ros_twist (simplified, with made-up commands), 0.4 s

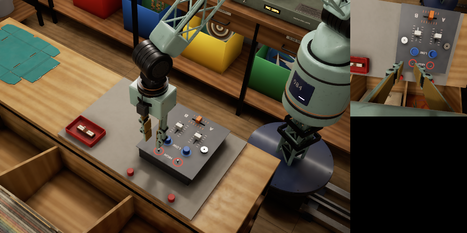R 887 47 138, -1 0 -100, -43 90 0, 40. Base. Camera 1253 761 1154, -35 -56 -75, -87 49 4

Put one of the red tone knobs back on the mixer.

twist: {linear: {x: 0.195, y: 0.030, z: -0.064}, angular: {x: 0.00, y: 0.00, z: 0.00}}
gripper: {position: 0.040}
cmd_vel: {linear: {x: 0.000, y: 0.000}, angular: {z: 0.000}}
